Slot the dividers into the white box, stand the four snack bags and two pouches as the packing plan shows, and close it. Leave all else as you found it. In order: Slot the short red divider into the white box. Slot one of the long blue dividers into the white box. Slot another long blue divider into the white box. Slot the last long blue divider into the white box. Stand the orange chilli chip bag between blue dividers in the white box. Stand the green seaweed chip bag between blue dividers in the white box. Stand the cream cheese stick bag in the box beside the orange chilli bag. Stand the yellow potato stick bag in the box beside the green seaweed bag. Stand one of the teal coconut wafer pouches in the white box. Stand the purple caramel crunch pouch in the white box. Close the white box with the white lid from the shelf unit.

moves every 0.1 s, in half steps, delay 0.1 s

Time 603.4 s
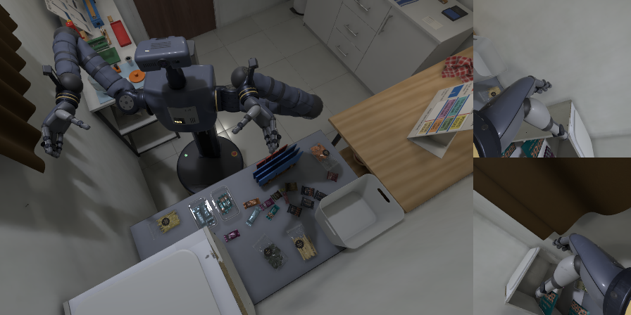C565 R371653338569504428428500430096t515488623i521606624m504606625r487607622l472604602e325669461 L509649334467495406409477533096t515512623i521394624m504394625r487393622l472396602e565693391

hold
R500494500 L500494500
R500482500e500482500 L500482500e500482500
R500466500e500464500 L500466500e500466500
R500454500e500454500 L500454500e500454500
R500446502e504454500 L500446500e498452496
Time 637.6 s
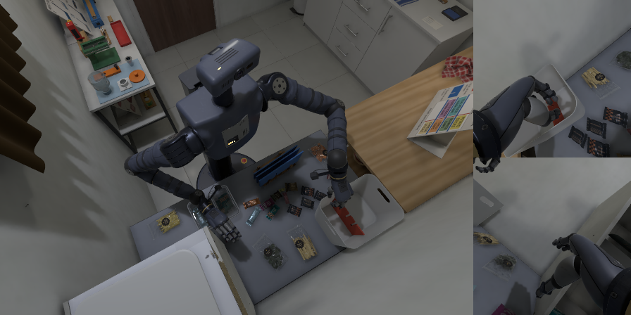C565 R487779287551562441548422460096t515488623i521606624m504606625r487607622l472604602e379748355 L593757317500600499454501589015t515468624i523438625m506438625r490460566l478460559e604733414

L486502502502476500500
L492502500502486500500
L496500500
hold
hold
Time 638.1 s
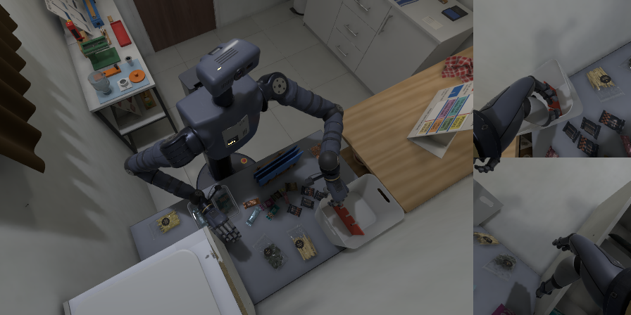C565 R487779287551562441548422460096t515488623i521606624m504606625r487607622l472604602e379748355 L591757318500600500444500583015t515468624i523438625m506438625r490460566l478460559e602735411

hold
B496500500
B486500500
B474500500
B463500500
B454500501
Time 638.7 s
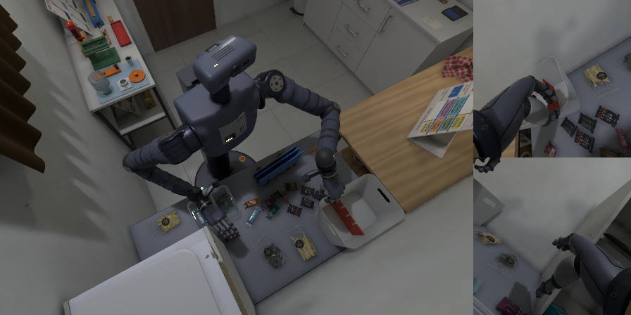C565 R483779292551562441548422460096t515488623i521606624m504606625r487607622l472604602e376748360 L587758323500600501444499583015t515468624i523438625m506438625r490460566l478460559e599735415

B446500501
B439500500
B435500500
B433500500
B434500500
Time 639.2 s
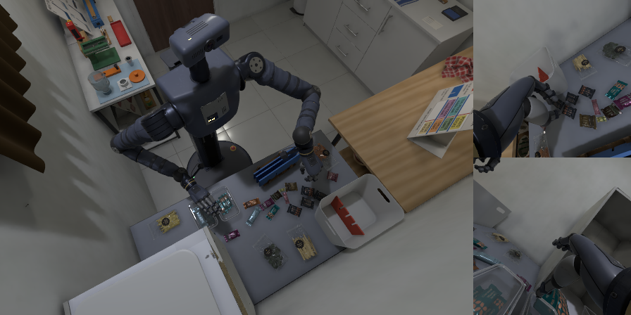C565 R463779317551562441548422460096t515488623i521606624m504606625r487607622l472604602e358748383 L567757348500600500444500583015t515468624i523438625m506438625r490460566l478460559e581735438

B436500500
B441500500
B448500500
B456500500
B465500501
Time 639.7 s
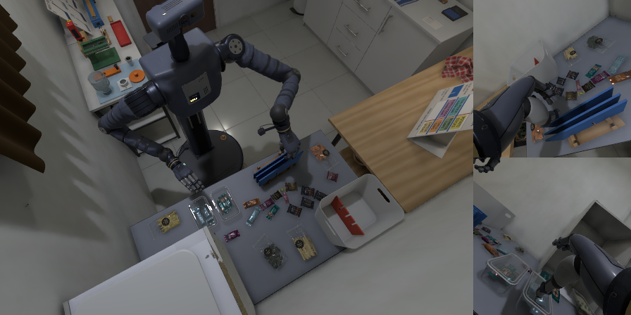C565 R442779344552562440548422460096t515488623i521606624m504606625r487607622l472604602e335748412 L546757375500600500444500583015t515468624i523438625m506438625r490460566l478460559e558735467

B477500501
B489500500
hold
hold
hold
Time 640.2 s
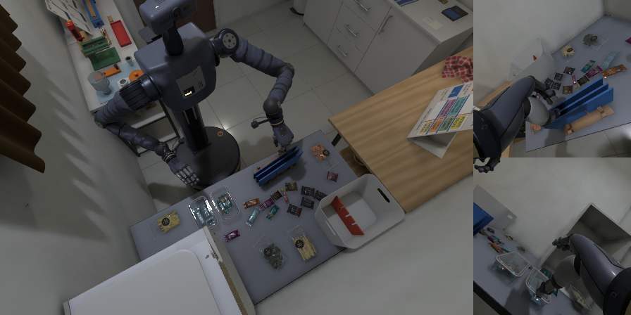C565 R439779348551562441548422460096t515488623i521606624m504606625r487607622l472604602e331748417 L543757379500600500444500583015t515468624i523438625m506438625r490460566l478460559e554735473

hold
L498518504496500496500
L498544502492500494500
L498562500488500492500t500496499i500502499m500502499r500500499l501500499
L500568500486500492500t500501500i501500500m500499500r500499500l501500500
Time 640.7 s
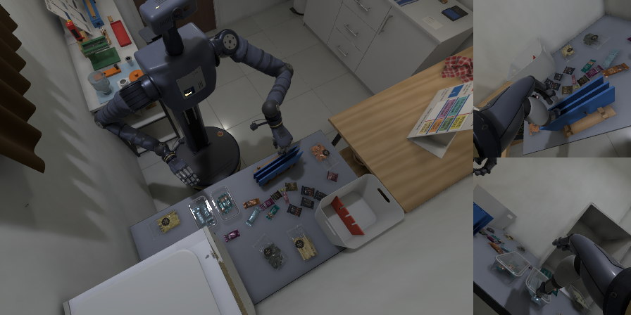C565 R438779349551562441548422460096t515488623i521606624m504606625r487607622l472604602e331748417 L542763380503600497444505583015t515468624i523438625m506438625r490460566l478460559e553737475

L498570502486500490500t500497500i500502500m500502500r500500499
L498568502486500490500t500494498i500503499m500503499r500500497l500500498
L498562502488500492500t501491498i499504499m500504499r500500497
L498554500490500494500t499503501i500498501m500499501r500500501l500501501
L500544500t499506502i500497501m500497501r500500502l500500502
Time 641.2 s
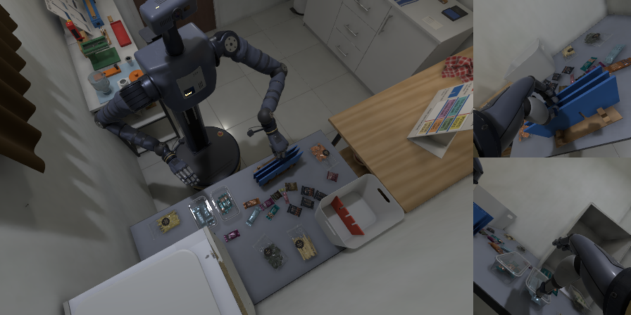C565 R439779349551562441548422460096t515488623i521606624m504606625r487607622l472604602e331748417 L542782379511598484445519581005t516461622i523442625m506441624r490460563l479461558e546746485

L500536500l500500502
L500522500r500500501
L500512500
hold
hold
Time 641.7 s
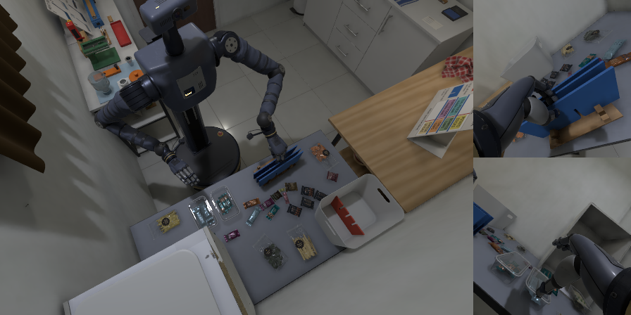C565 R438779349551562441548422460096t515488623i521606624m504606625r487607622l472604602e331748417 L543788379512598483445520581013t515468624i523439625m506439625r490460566l479461559e545748486

Lt500496500i500504500m500503501
Lt500495500m500504500
Lt500495500i500505500m500504500
Lt500495500i500505500m500505500
Lt500496500i500505500m500505500
Lt500501500i500501500m500502500
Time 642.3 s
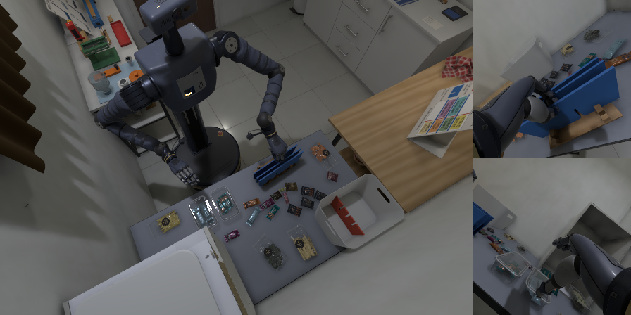C565 R439779349551562441548422460096t515488623i521606624m504606625r487607622l472604602e331748417 L543788379511598483445520581004t515463625i524444626m506444626r490460566l479461559e545748486

Lt501493497i499503498m500502498
Lt502487495i499505497m500504497r500500497l500500497
Lt502482493i499507497m500506496l501500497
Lr500500497
Lt501485495r500500497l501499498
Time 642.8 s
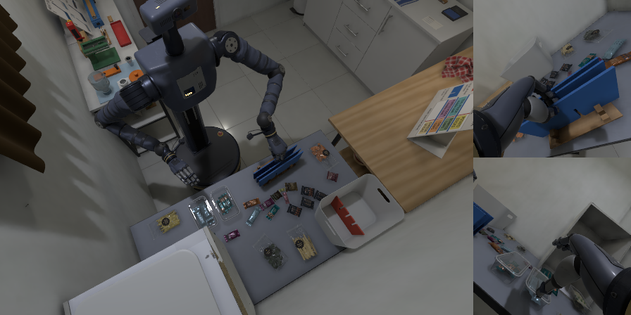C565 R439779348551562441548422460096t515488623i521606624m504606625r487607622l472604602e331748417 L543788379511598483445520581002t515462624i524445625m507445625r490460564l479461557e545748486

Li498508497l501500498
Lr500500497l500500498
Lr500500497l500500498
L500492498508500506500e512488488
L502484496516500512500r500499497l500499498
L504472496520500514500
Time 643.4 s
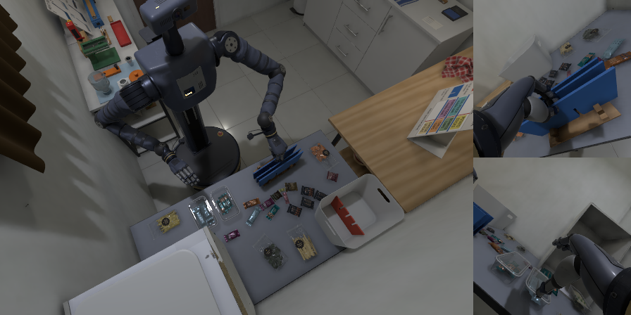C565 R439779349551562441548422460096t515488623i521606624m504606625r487607622l472604602e331748417 L542787379509599487444516582001t515461624i524445625m507445625r490460559l479460553e546747485

L502458496522500514500
L502432496516500510500r499499499l500499499
L502410498
L502398498
L502396500i498507498m499506498r500498499e523460474
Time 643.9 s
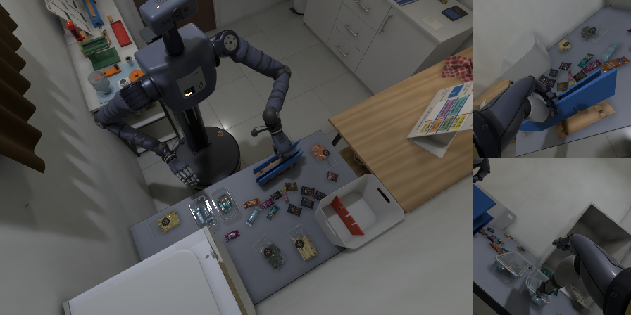C565 R439779349551562441548422460096t515488623i521606624m504606625r487607622l472604602e331748417 L543767379501600500443501582001t515461624i524445625m507445624r490459557l478458552e552739475

L502398498e523458472
L506402496
L516410494500502502500
L530424493500504502500
L550446491502504500500
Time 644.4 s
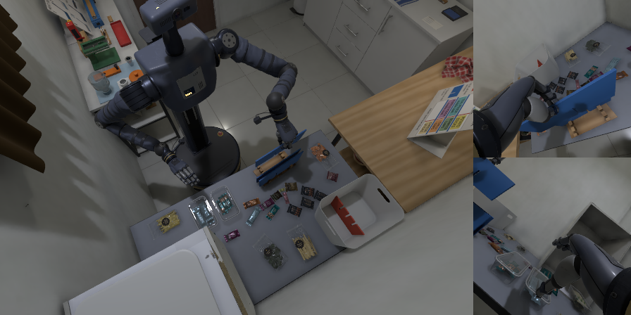C565 R438779348551562441548422460096t515488623i521606624m504606625r487607622l472604602e331748417 L545744378500600499444500583001t515462624i523446625m506445625r490457556l478458551e556730469

L568462487500504500500
L584480482500506500500
L596492482500508500500
L600498482500508500500
L598498482498508500500
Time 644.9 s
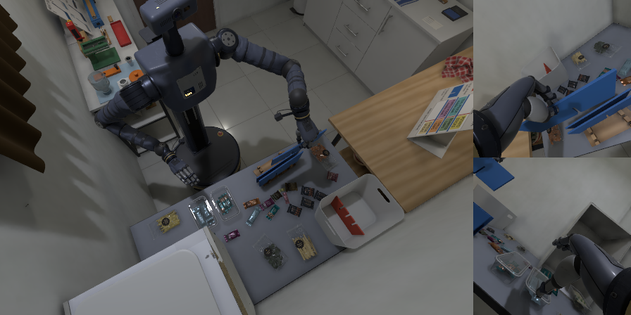C565 R439779349551562441548422460096t515488623i521606624m504606625r487607622l472604602e331748417 L569737373499600501450499587001t515462624i523446625m506445625r490457556l478458551e559723467

L572500487498506498500t503485494l500500499
L544500493498504498500
L518500496
hold
hold
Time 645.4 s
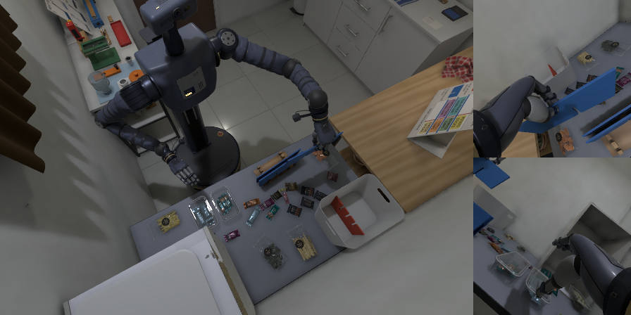C565 R439779349551562441548422460096t515488623i521606624m504606625r487607622l472604602e331748417 L580737371500600500453500588001t515462624i523445625m506445625r490457556l478458551e559721466

hold
hold
B506500500
B516500500
B528500500
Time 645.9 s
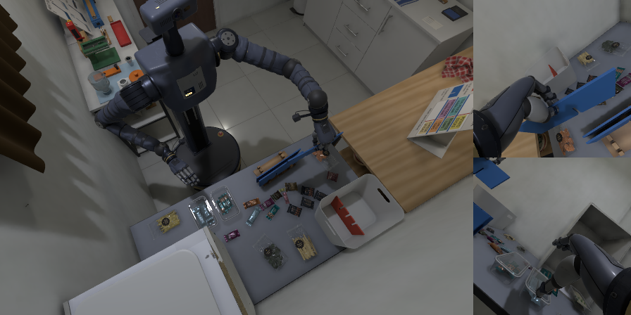C565 R440779347552561440547422460096t515488623i521606624m504606625r487607622l472604602e333748415 L581736370500600499453501588001t515462624i523445625m506445625r490457556l478458551e561721463

B539500500
L506506494 B548500500
B556500500
B562500499
B565500499
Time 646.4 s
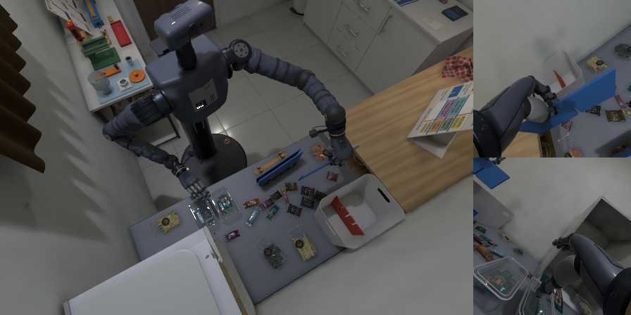C565 R455779328552562441548422460096t515488623i521606624m504606625r487607622l472604602e345748399 L596737351500600499453501588001t515462624i523445625m506445625r490457556l478458551e573721448

B567500499
B566500500
B563500500
B559500500
B552500500
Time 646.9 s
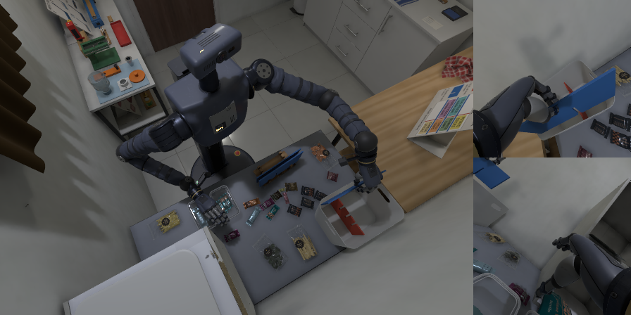C565 R476779301551562441548422460096t515488623i521606624m504606625r487607622l472604602e366748372 L618738323500600500453500588001t515462624i523445625m506445625r490457556l478458551e595721420

B543500500
B533500500
B522500500
B510500500
hold
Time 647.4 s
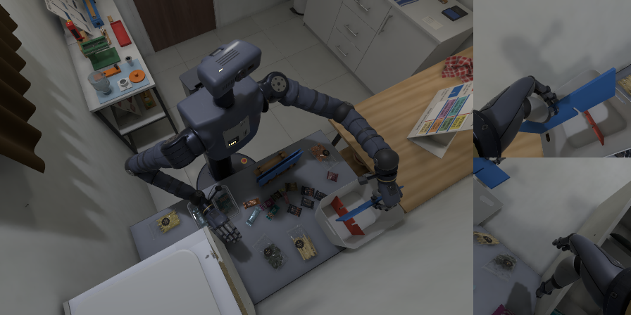C565 R488779286551562441548422460096t515488623i521606624m504606625r487607622l472604602e379748355 L629738308500600500453500588001t515462624i523445625m506445625r490457556l478458551e608721404

hold
hold
Lt501485494i499507497
hold
hold
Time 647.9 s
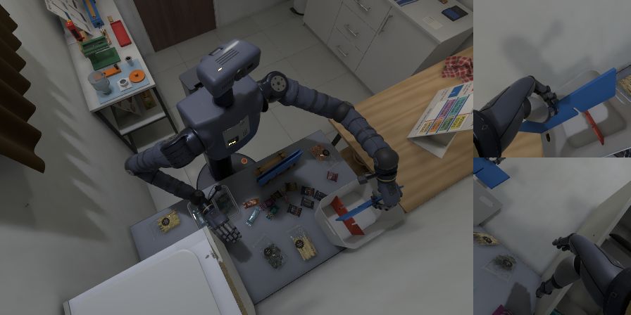C565 R487779286551562441548422460096t515488623i521606624m504606625r487607622l472604602e380748355 L629737309500600499453500588001t515462624i523446625m506445625r490457556l478458551e608721403

hold
hold
hold
L502532502494498498500
L504564506490496494500
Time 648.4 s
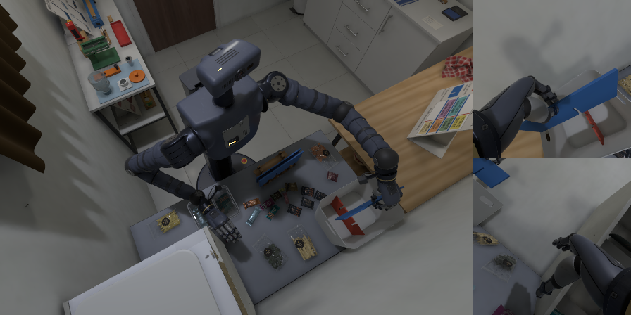C565 R487779286551562441548422460096t515488623i521606624m504606625r487607622l472604602e380748355 L629739309501600498453502588001t515462624i524446625m506445625r490457556l478458551e608723405

L504586510488494494500
L504590508488494494500
L502588506492496496500
L500580502496498496500
L500574500
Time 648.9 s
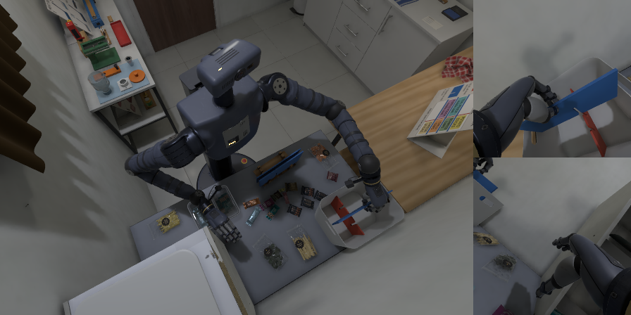C565 R487779286551562441548422460096t515488623i521606624m504606625r487607622l472604602e380748355 L630760310505599490449511586001t515462624i524446625m506445625r490457556l478458551e605732413

L500566500498500500500
L500550500
L500536500
L500526500
L500524500
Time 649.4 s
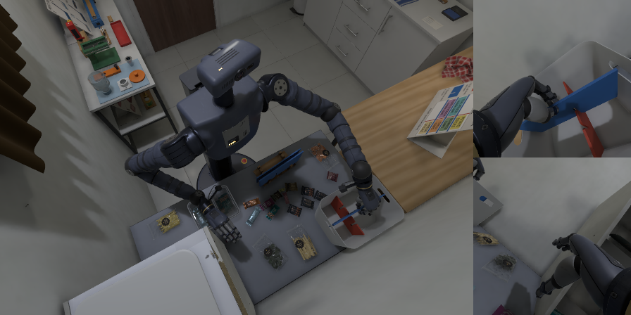C565 R487779286551562441548422460096t515488623i521606624m504606625r487607622l472604602e380748355 L630775310505599489449512585001t515462624i524446625m506445625r490457556l478458551e601738415

L498528500
L498534500
L500540500
L502542502t503485495i499506498
L500536502
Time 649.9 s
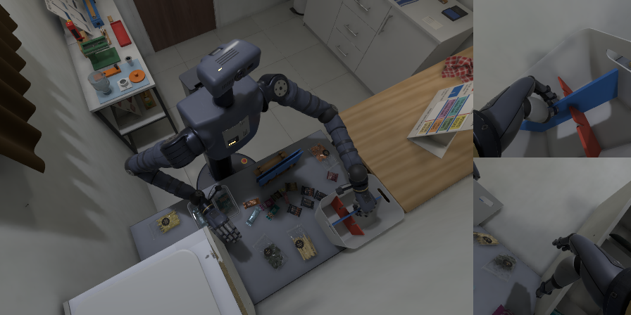C565 R487779286551562441548422460096t515488623i521606624m504606625r487607622l472604602e380748355 L630785310505599489449512585001t515462624i524446625m506445625r490457556l478458551e599742415

L500526500
L498516500
L498508500t501489496i499505498m499505498
Lt500496499i499502499m500502499
Lt500501500i500499500m500499500
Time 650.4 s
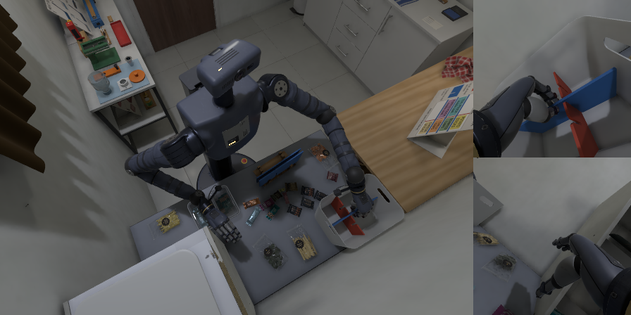C565 R487779286551562441548422460096t515488623i521606624m504606625r487607622l472604602e380748355 L630789310505599489449512585003t515463624i524445625m506444625r490457556l478458551e598743415

Lt500502500i500498500m500498500
Lt500503500i500496500m500496500
Lt500504500i500496500m500496500
Lt500504500i500495500m500495500r500502504l501501504
Li500496500r500501504l500501503
Lt500502500r500502507l501502506
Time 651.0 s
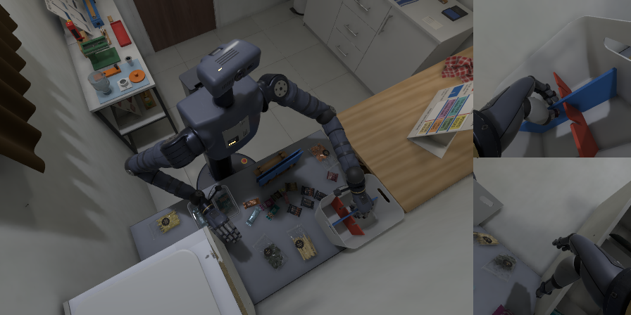C565 R487779286551562441548422460096t515488623i521606624m504606625r487607622l472604602e380748355 L630789310505599489449512585013t515467624i524439625m506439625r490458558l478459552e598743415

Lr500501504l500501503
Lr500500503
Lr500500502l500500502
Lr500500502
Lr500500502
Lr500500502l501500502
L500494500
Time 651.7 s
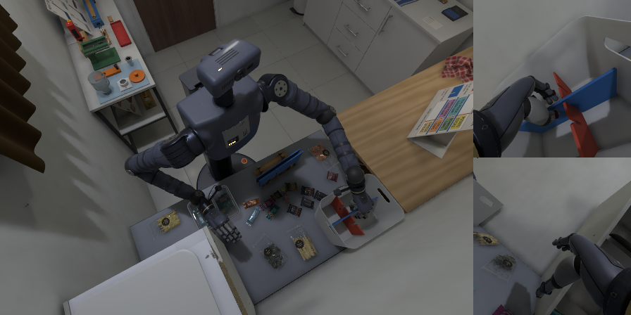C565 R487779286551562441548422460096t515488623i521606624m504606625r487607622l472604602e380748355 L630789310505599489449512585016t515469624i524438625m506438625r490459565l478461558e598743415

L500468500r500501501e512484502
L500436500
L500410500
L500398500
L492400500
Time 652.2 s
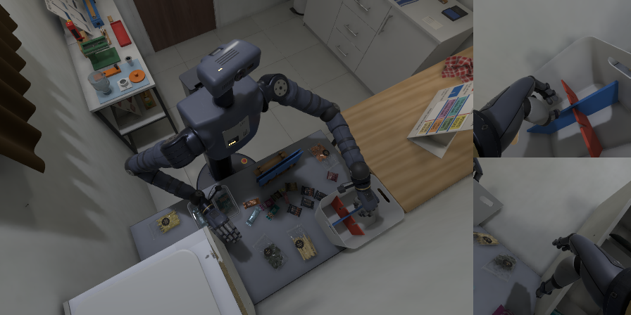C565 R487779286551562441548422460096t515488623i521606624m504606625r487607622l472604602e380748355 L630771310506599489449512585016t515469624i524438625m506438625r490460566l479461560e602737415

L482410500502498502500
L464432501504498502500
L444454501506498502500
L420478504508496504500
L404496504508496506500
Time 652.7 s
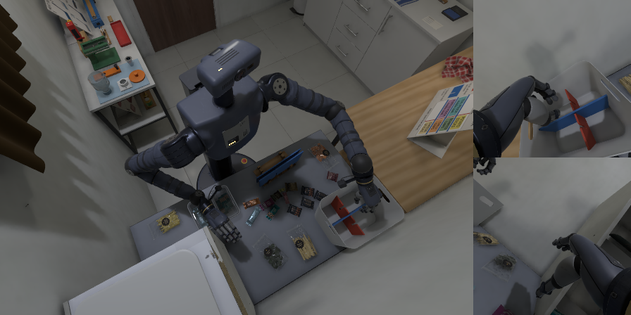C565 R487779286551562441548422460096t515488623i521606624m504606625r487607622l472604602e380748355 L618755311504600493447508584016t515469624i524438625m506438625r490460566l479461560e604733412

L396508504510496506500e492512476
L400510504510494506500e489512470
L426508504508496504500
L454506501
L480502500502500502500
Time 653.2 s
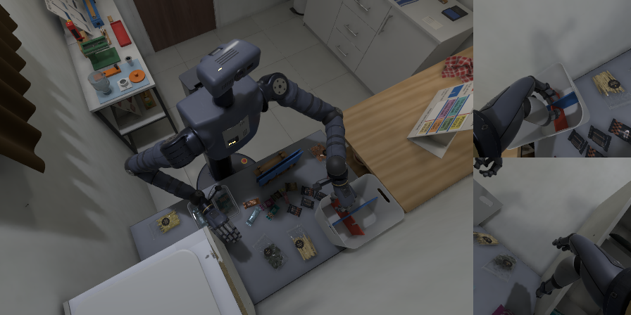C565 R487779286551562441548422460096t515488623i521606624m504606625r487607622l472604602e380748355 L597757312501600499444501583016t515469624i524438625m506438625r490460566l479461560e602736407

hold
L500500500
hold
L500500500
B494500500
B484500500
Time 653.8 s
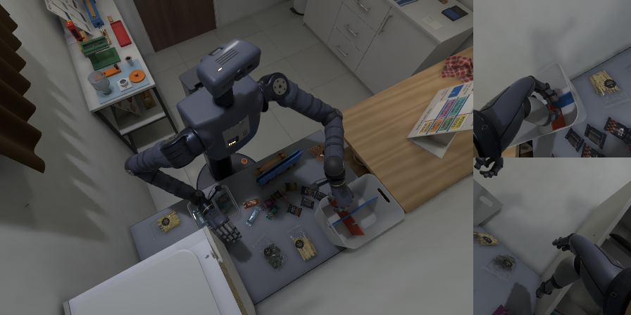C565 R487779286551562441548422460096t515488623i521606624m504606625r487607622l472604602e379748355 L595757312500600500444500583016t515469624i524438625m506438625r490460566l479461560e601737406

B472500500
B461500500
B452500500
B445500500
B439500500
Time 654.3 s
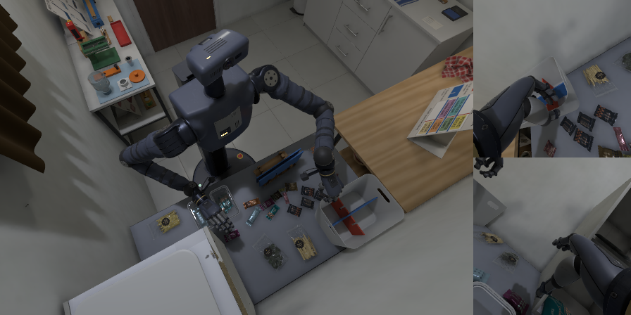C565 R477779299551562441548422460096t515488623i521606624m504606625r487607622l472604602e370748368 L585757325500600500444500583016t515469624i524438625m506438625r490460566l479461560e591737419

B435500500
B433500500
B433500500
B436500500
B442500500
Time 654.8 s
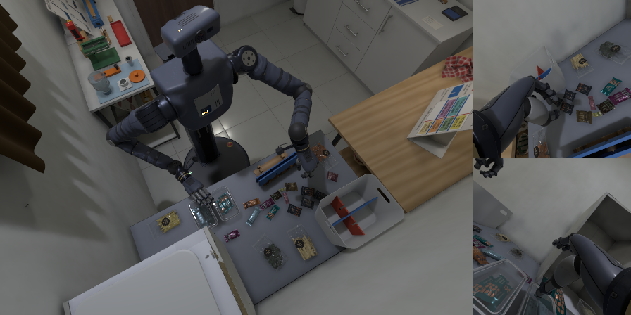C565 R456779326551562441548422460096t515488623i521606624m504606625r487607622l472604602e348748395 L563757352500600500444500583016t515469624i524438625m506438625r490460566l479461560e570737446

B449500500
B457500500
B467500500
B478500500
B490500500
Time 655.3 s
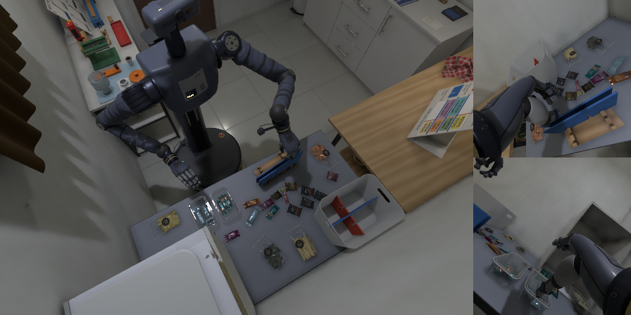C565 R439779348552562440547422460096t515488623i521606624m504606625r487607622l472604602e331748416 L547757374500600500444501583016t515469624i524438625m506438625r490460566l479461560e553737468

hold
hold
L500522500496500498500i500501500 B500500500
L494542506492500494500
L492560510488500492500
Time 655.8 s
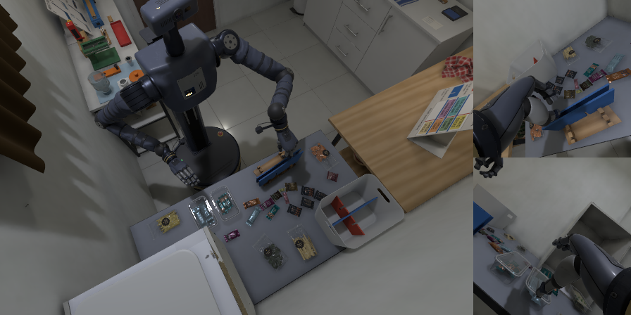C565 R439779348551562441548422460096t515488623i521606624m504606625r487607622l472604602e331748417 L546760374501600498444502583016t515469624i524438625m506438625r490460566l479461560e551739471

L496568506486500490500
L498574504486500490500t500499500
L496572504488500492500
L494564506490500494500m500501500
L496554504492500494500
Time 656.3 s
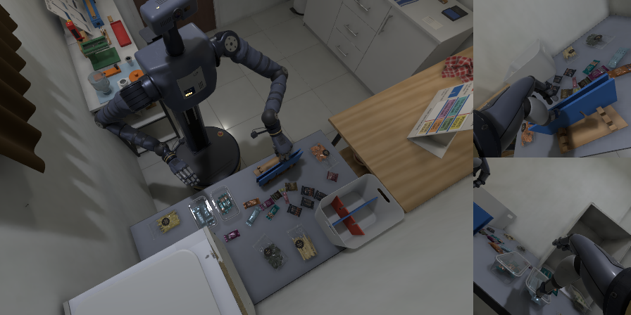C565 R439779348551562441548422460096t515488623i521606624m504606625r487607622l472604602e331748417 L545777375508599488444515582015t515468624i524439625m506438625r490460566l479461560e547746479

L498546502494500496500
L500536500496500498500
L500524500
L498524504t500496500i500504500m500501502e500500502
Lt500495500i500505500
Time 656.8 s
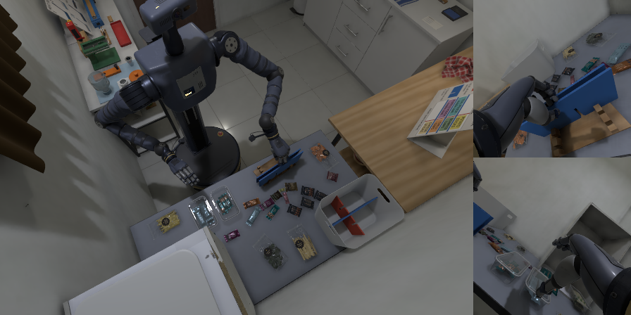C565 R438779349551562441548422460096t515488623i521606624m504606625r487607622l472604602e331748417 L545786375513597481445523581013t515468624i524439625m506441622r490460566l479461560e544749483

L500522502t500495500i500499500
Lt500495500m501498504
Lt500495500m501497504
Lt500495500m501497505
Lt500501500
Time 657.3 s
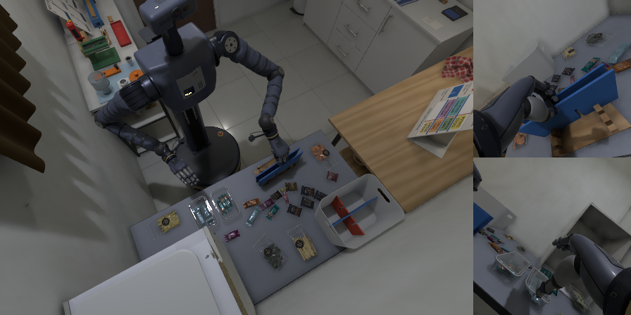C565 R438779349551562441548422460096t515488623i521606624m504606625r487607622l472604602e331748417 L545786375513597481445523581004t515462625i524439625m506447621r490460566l479461560e544749483

Lt500501499m500498504
Lm500498504
Lm500498504
hold
Lm500498504
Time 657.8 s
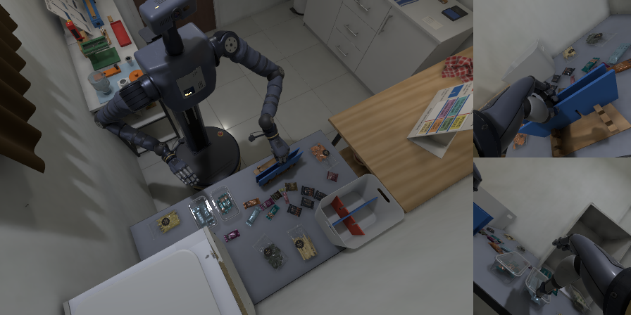C565 R438779349551562441548422460096t515488623i521606624m504606625r487607622l472604602e331748417 L545785375513597481446523581005t515463624i524438625m506448621r490460566l479461560e544749483

hold
Lt500500501
Lt500497500i499501500m501494504
Lt501492498i499503499m500496503r500500498l500500499
Lr500500497l500500497
Lt501493497i500503499m500499503
Li500502500r500500497
Lr500499498l500499498
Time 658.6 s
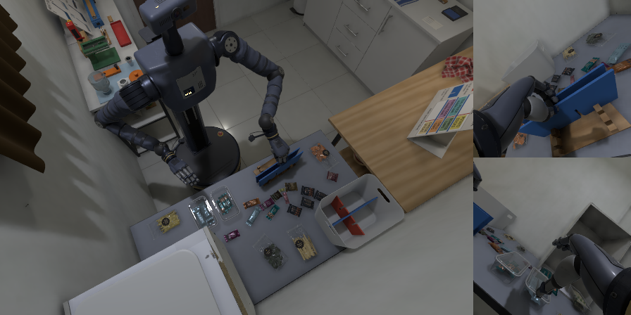C565 R438779349551562441548422460096t515488623i521606624m504606625r487607622l472604602e331748417 L545786375513597481446523581001t515460624i523442624m506447621r490460563l479461557e544749483

hold
L500522504506500504500r500499499
L502516502512498510500
L504506500520498516500
L504490498526500517500t500496499
L504466498524500518500
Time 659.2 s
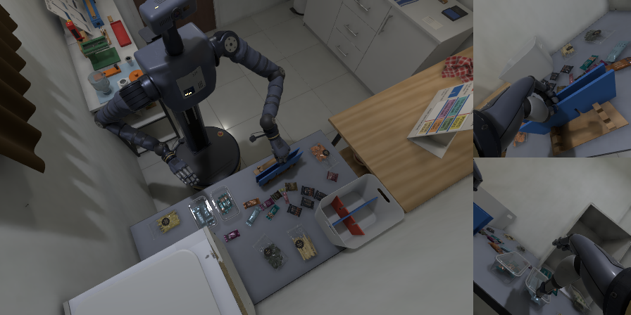C565 R438779349551562441548422460096t515488623i521606624m504606625r487607622l472604602e331748417 L545785375507599491444511582000t516457622i523443625m506447623r490459561l478460555e546747478

L502430498514500512500t500497499i500501499r500500499l500500499
L500400498t500496499i500502499m500502499r500499498
L500390498t499504502i501500501m500501501r500501505l501501505
L502390498502500500500t499502502i501501501m500503501
L504394496i500502501e523456466
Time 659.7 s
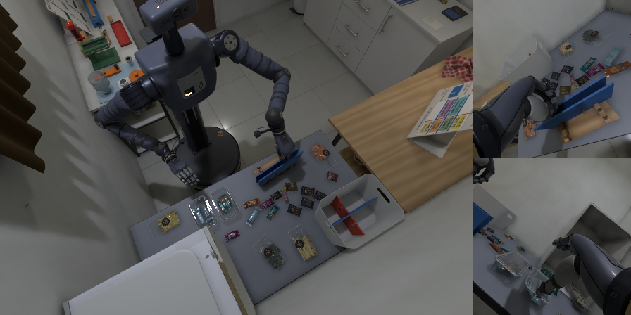C565 R438779349551562441548422460096t515488623i521606624m504606625r487607622l472604602e331748417 L545763375500600499444501583000t516457623i524443625m506447625r490460563l479460557e552738470

L508404496i500504500l500500501
L506442498i500504500
Li500505500
Lt500495498i499502499m500503498r500500499l500500499
L500502500t501490496i498503498m500505497r500500498l500500498
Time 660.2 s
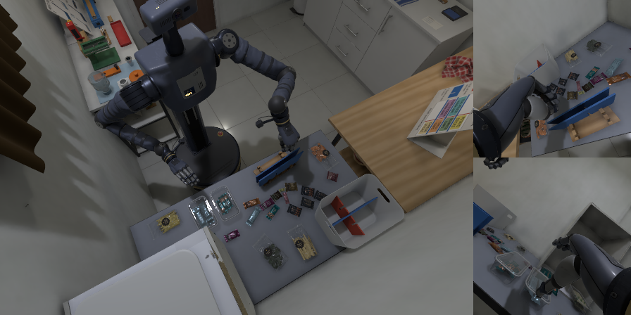C565 R438779348551562441548422460096t515488623i521606624m504606625r487607622l472604602e331748417 L546747375500600500444500583000t515458624i524447626m506448625r490460566l479461560e554732465

L500516500t500493497i499501498m500503498
L498536500t500499500i500500499m500499500r499500500l501500500
L498554502t499508501i500495501m500493501r500500502l500500501
L500562502t499506501i500497501m500495501
L500568500t500510501i500494501m500492501
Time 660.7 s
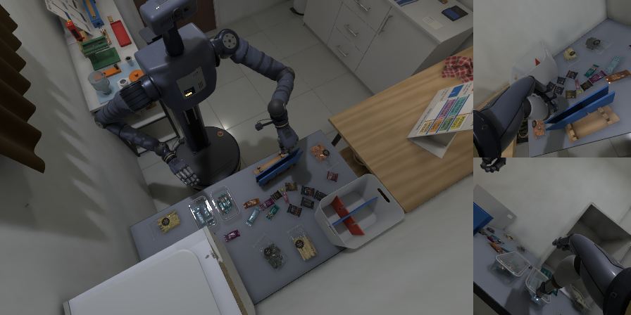C565 R438779348551562441548422460096t515488623i521606624m504606625r487607622l472604602e331748417 L546754375500600501444500583000t515457624i524446625m506447625r490460565l479461559e553735467

L498568500t500504500i500499500m500498500
L498552500t500505500i500496500m500496500
L498532500
L500516500
L500506500
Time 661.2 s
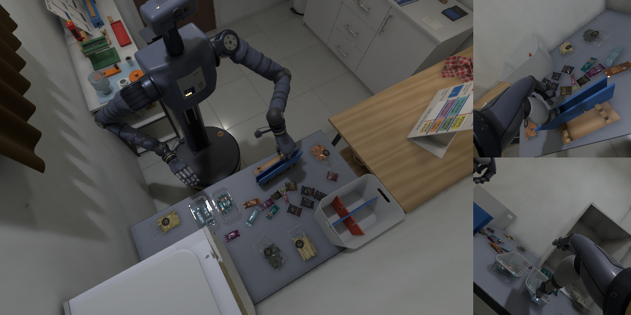C565 R438779348551562441548422460096t515488623i521606624m504606625r487607622l472604602e331748417 L546769375500600500444500583013t515467624i523439625m506439626r490460566l479461559e550741471

hold
hold
L498518502492500496500
L498538504486500490500
L496550506484500488500
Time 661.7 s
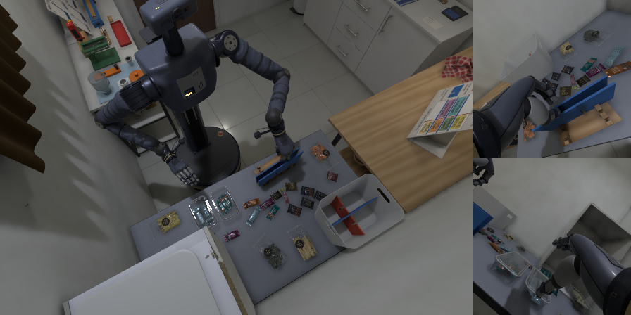C565 R438779348551562441548422460096t515488623i521606624m504606625r487607622l472604602e331748417 L546773375503600495444506583014t515467624i523439626m506439626r490460566l479461559e549743475

L496552504482500488500
L496550504484500490500
L498544504488500492500e487516526
L498536502494500494500e490510516
L500530500496500498500e492508508
